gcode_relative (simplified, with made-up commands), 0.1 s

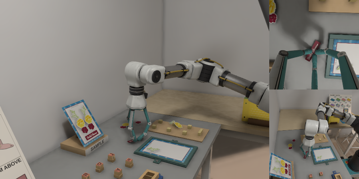R 682 51 15, 5 -3 -100, -92 39 -5, 9, tips 0 -13 199, 7 6 197, -7 6 198. Base. Camera 164 818 464, 55 -80 -24, -83 -56 -1

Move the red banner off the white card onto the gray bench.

G91 G1 X0.0 Y0.0 Z0.0 A0.0 B0.0 C0.0 S0.0
